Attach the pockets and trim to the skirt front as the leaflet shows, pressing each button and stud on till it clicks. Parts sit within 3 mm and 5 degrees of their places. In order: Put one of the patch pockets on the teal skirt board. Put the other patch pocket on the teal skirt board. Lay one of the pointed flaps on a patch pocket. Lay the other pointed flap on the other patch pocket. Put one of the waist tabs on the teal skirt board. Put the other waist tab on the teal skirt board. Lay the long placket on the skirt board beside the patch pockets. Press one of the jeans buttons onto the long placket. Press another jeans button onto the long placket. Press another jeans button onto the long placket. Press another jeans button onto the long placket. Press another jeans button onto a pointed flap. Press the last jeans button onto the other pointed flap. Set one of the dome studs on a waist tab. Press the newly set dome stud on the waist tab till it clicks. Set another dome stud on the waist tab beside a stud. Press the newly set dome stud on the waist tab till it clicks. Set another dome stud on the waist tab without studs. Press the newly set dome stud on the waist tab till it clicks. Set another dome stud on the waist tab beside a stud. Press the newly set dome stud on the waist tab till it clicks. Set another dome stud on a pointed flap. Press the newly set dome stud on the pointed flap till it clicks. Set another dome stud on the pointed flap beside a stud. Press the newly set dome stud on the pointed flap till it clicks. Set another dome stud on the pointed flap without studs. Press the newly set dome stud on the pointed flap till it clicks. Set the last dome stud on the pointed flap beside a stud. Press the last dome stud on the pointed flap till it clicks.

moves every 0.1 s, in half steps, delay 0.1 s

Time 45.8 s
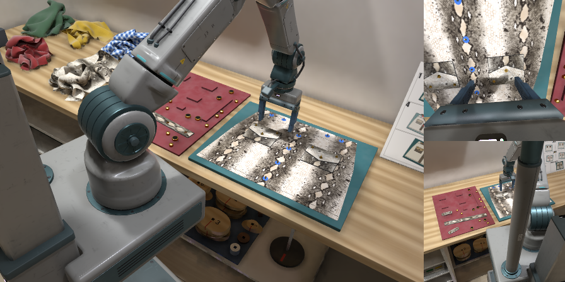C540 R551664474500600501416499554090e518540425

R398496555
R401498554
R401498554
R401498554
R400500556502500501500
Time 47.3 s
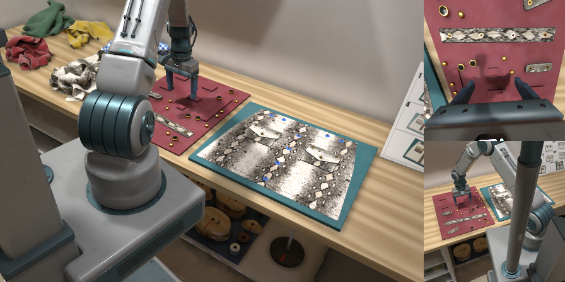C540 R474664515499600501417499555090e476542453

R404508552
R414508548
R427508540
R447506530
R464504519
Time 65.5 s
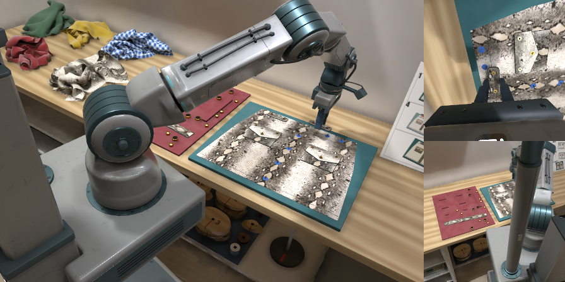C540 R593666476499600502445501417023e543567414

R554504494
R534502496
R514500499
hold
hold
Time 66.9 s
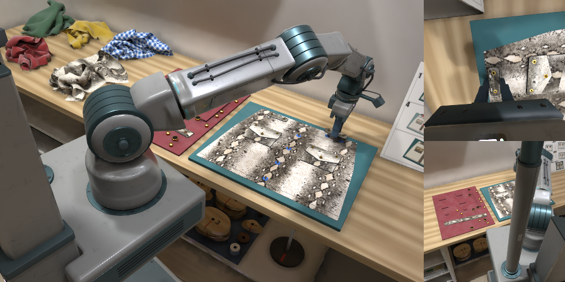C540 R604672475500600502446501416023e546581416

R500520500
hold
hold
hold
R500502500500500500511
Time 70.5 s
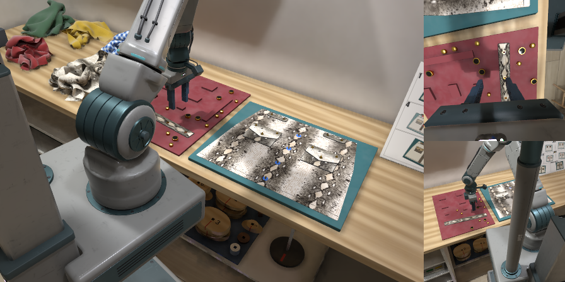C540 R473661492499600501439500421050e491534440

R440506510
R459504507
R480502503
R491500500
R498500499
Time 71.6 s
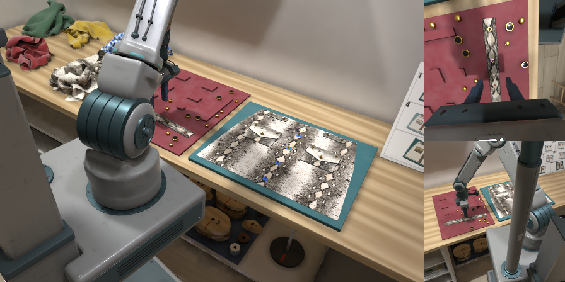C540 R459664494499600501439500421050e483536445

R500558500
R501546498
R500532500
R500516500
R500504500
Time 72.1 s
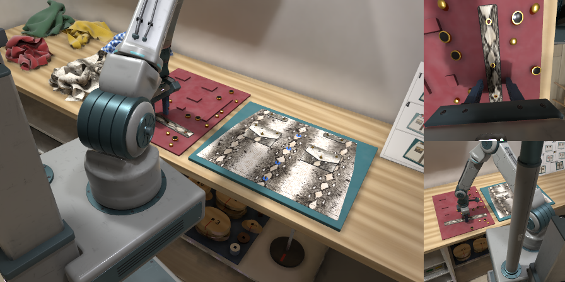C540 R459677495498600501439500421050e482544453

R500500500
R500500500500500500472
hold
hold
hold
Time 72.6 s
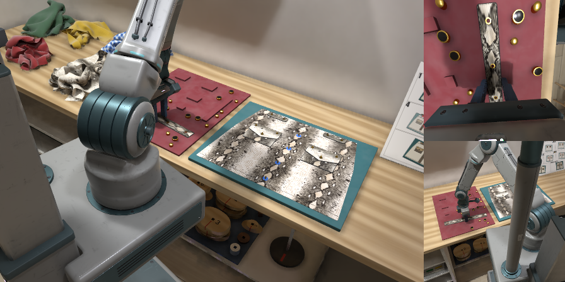C540 R459678495499600501438500421033e481545453

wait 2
R504478497
R512456495
R539442483500504500500
R568446469500510500500
R589456460499524502500
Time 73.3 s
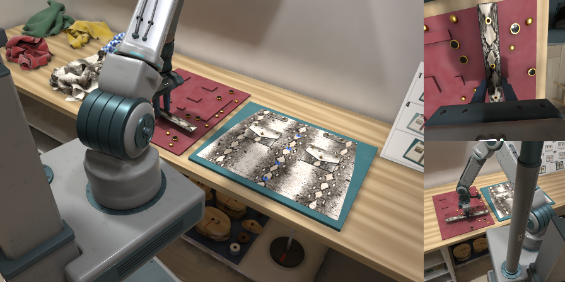C540 R464670493499600501437500422033e484539448

R598470456499538502500
R601482456500546500500
R603488455500548500500
R603490455498550499500
R604494453498554499500
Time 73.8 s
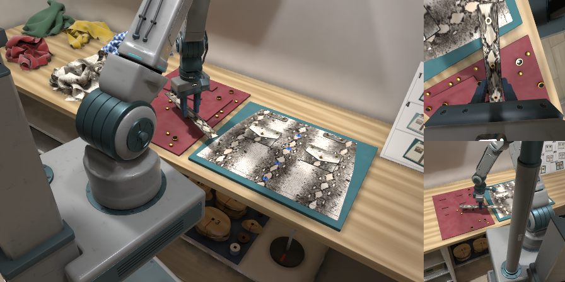C540 R489663482498600502415499448033e495531435

R603498455498554499500
R603498455500554500500
R603500455500554500500
R604502453500554500500
R603504455498554499500
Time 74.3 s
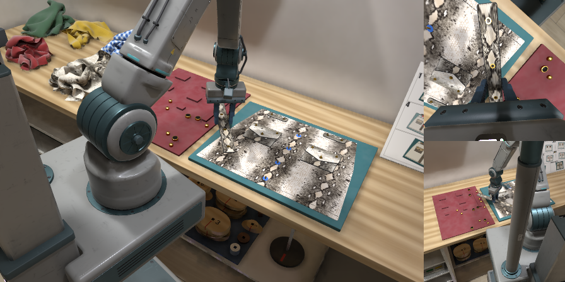C540 R515663470499600501400499493033e504529426

R603504455498554499500
R603504455501552498500
R602506454501550498500
R601508456500546500500
R594510459500540500500
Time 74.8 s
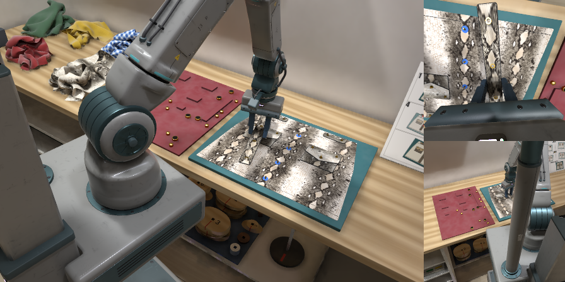C540 R541664459500600501407499537033e514532418

R582510464500528500500
R565508470500518500500
R545506482
R527504488
R512502495
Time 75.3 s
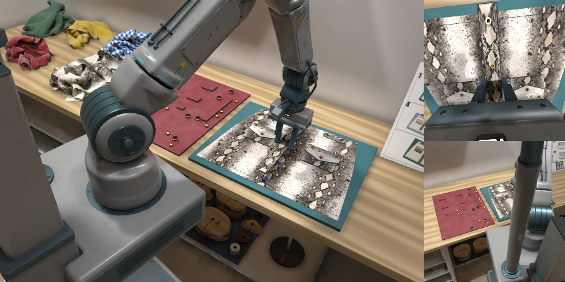C540 R558666452499600502416498554033e523537413

hold
R500500500
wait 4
R498520499
R498540499500498500500
R497544501
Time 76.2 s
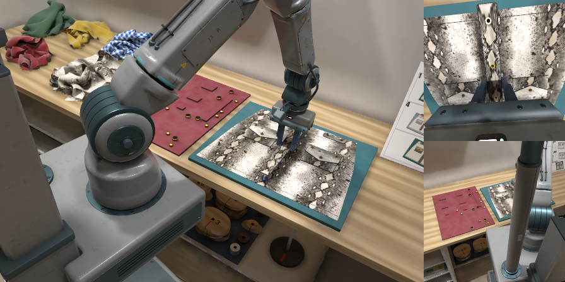C540 R559669451499600501416499554033e524538413

R499534502
R500524500
R500520500
R500512500
hold
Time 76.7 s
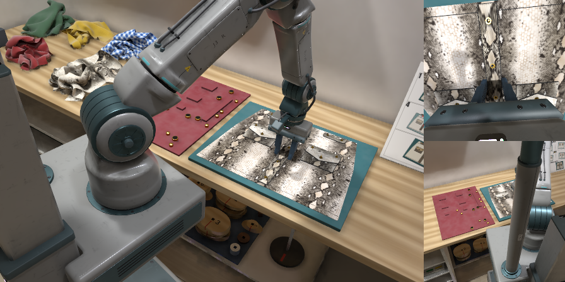C540 R559676451499600502415498553033e527543416

hold
R500502500500500500510
hold
hold
hold
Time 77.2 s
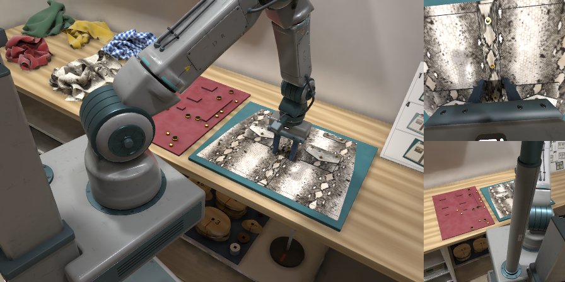C540 R559676452500600501415499553043e527543417

R499490502
R499470506
R490452526
R479446554
R466456584500500500491
R461468598e470498541
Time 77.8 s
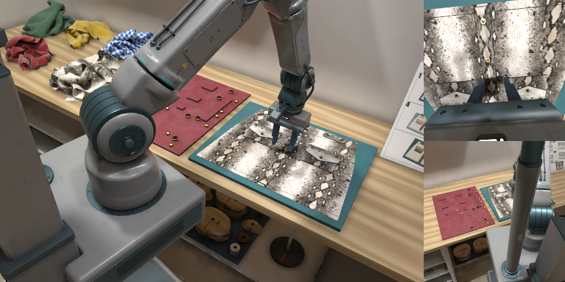C540 R557669456500600502415499553043e523539417

R458480600
R459488601
R457494605
R457496605
R457498605500500500500
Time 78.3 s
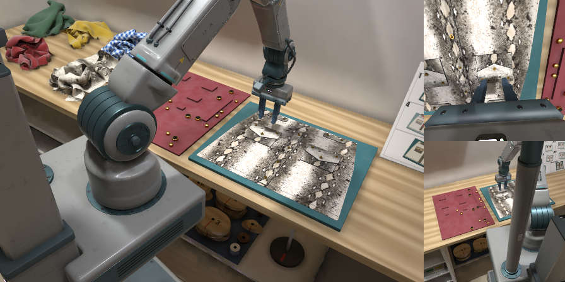C540 R547663482499600501415499553034e515541429

R457500605
R457502605
R458504603
R458504603
R456508604
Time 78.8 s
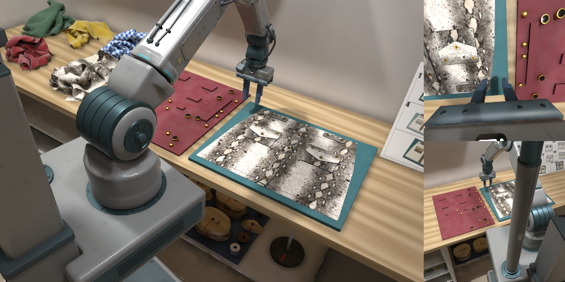C540 R536663508499600501415499553034e509550444

R457508602
R459510598
R464510588
R470510575
R479508554
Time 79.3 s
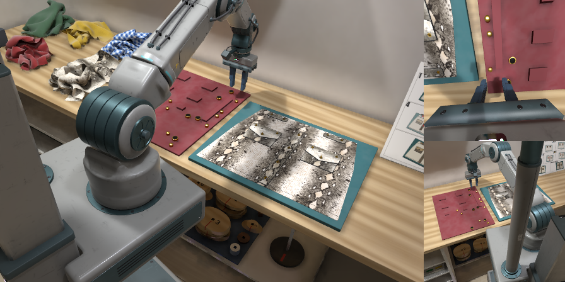C540 R525665532499600501416498554034e501566458

R485506535
R492504518
hold
R499500502
hold
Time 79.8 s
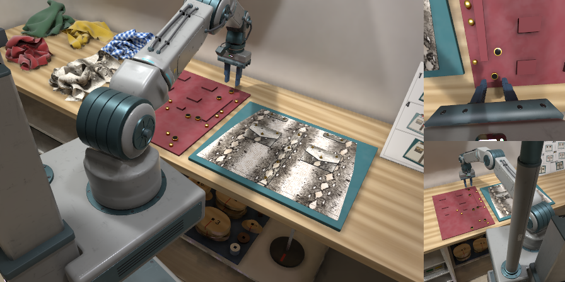C540 R522667541499600501416498554034e498575462

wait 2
R500516500
R502534501
R500544500
R500538500
R500530500
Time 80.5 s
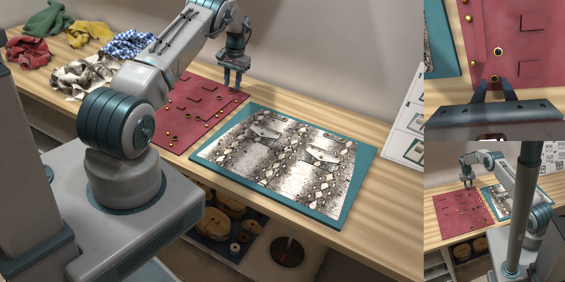C540 R522672541498600501416498554034e498579463

R500520500
R500512500
hold
hold
hold
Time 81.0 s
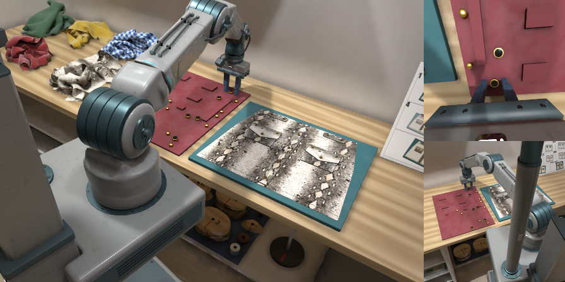C540 R522677541498600501416498554034e499582464

R500498500500498500466
hold
hold
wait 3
R502478497
R508458491
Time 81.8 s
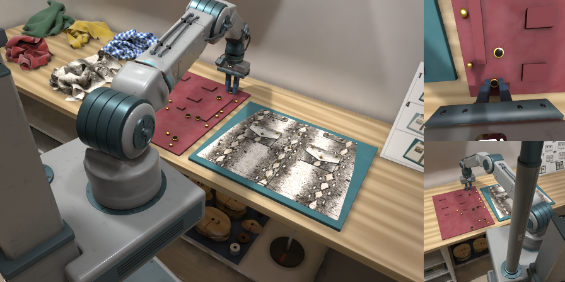C540 R522677541498600501415498553019e499582464

R526440471
R545444448500502500500
R561454429
R568470419
R570484416
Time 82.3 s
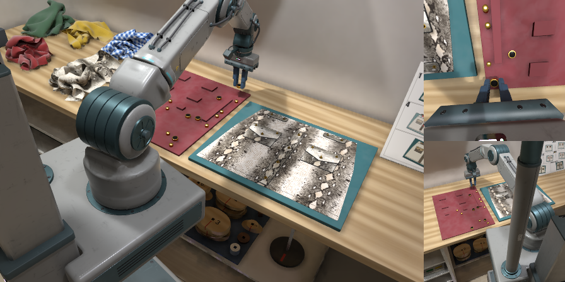C540 R530665532499600502416498554019e503567457

R571490414
R571494414
R570496416e545472448
R570500416
R570502416
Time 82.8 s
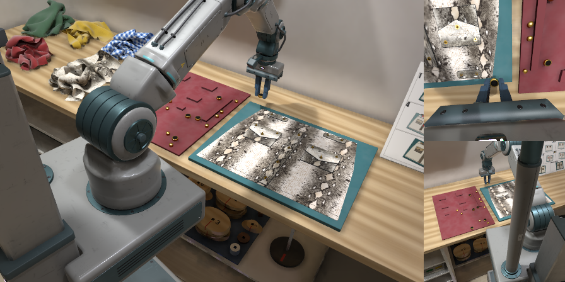C540 R547663511499600502415498553019e514556445

R570506416
R570508416
R569508417
R564510423
R553510434
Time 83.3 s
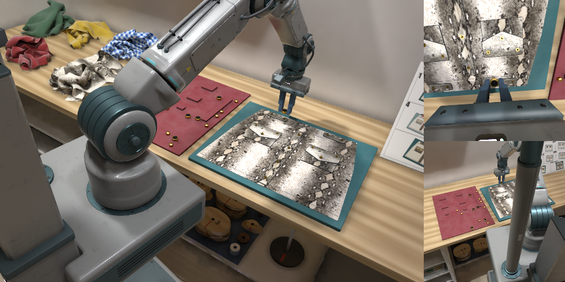C540 R565664490499600502415499553019e523553432

R543510448
R531508465
R519506479
hold
R502500497
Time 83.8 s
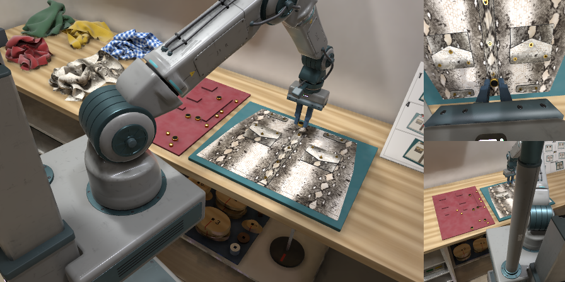C540 R575666478499600502415499553019e529554426

R500500500
hold
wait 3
R499514497
R496530495
R496536495
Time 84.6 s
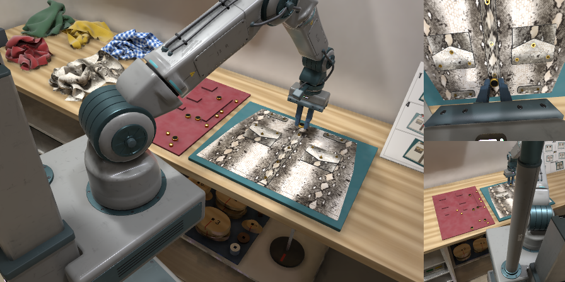C540 R575668477500600502415499553019e529554426

R498528499
R500520500
R500516500
R500510500
hold
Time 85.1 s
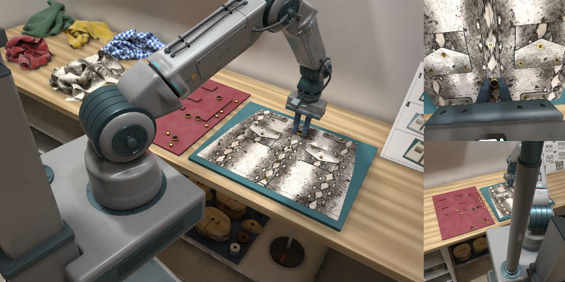C540 R575674477499600502415499553019e531558427

hold
R500504500
R500508500
R500510500
R500512500
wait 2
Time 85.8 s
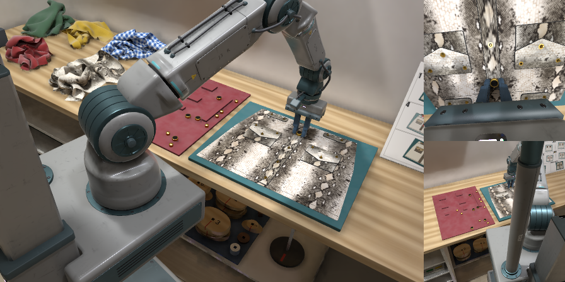C540 R575675477500600502415499553019e531558427

R500504500
R500496500
hold
R500494500
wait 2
R500494500500500500510
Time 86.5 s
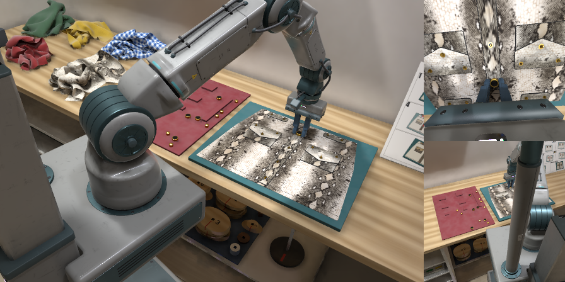C540 R575675477499600501415499553019e531558427

hold
hold
hold
R497490498
R489470499
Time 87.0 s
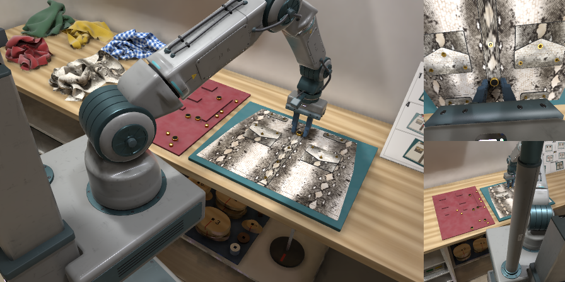C540 R575674477499600501415499553029e531558427

R465456497
R431456491
R405466490
R392476488
R390486488
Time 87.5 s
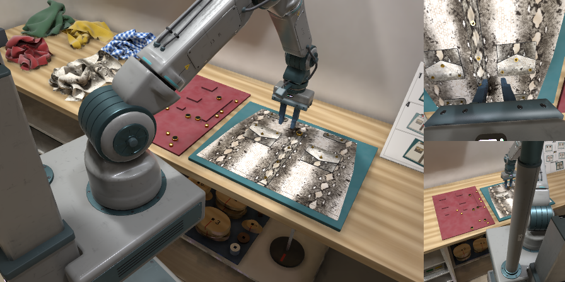C540 R560665476500600502415499553029e523546426

R388490487
R388494487
R388498487
R388500487
R387500489
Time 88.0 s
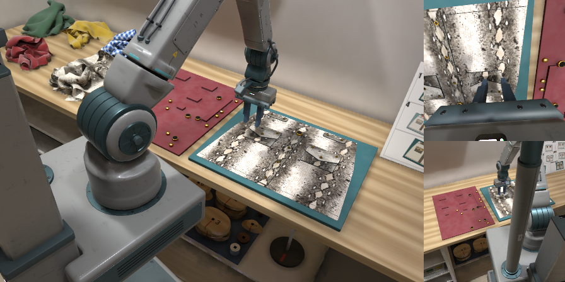C540 R532663472500600501415499553029e509534427

R387500489
R388502487
R388506487
R387506489
R390508488
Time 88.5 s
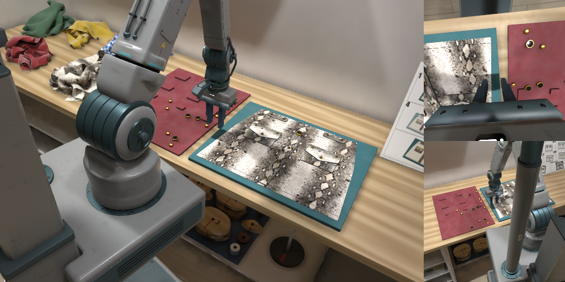C540 R503664469500600501415499553029e494527430

R392508488
R403510489
R420510492
R441508495
R461506496
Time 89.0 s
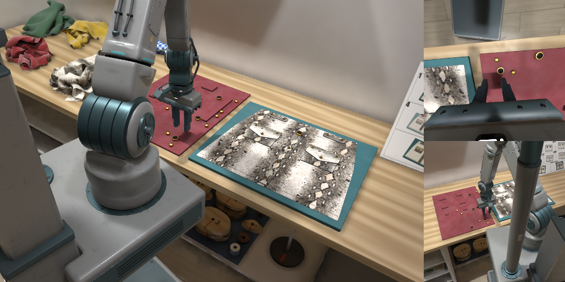C540 R479666467499600501415499553029e478525435

R479502497
hold
hold
R500500500
hold
hold
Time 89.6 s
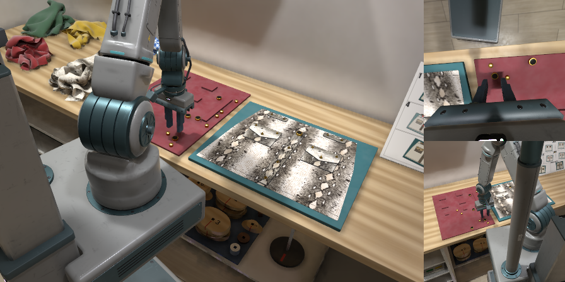C540 R475667466499600501415499553029e474525436

hold
R499518502
R501534503
R501544503
R500538500
R499530497
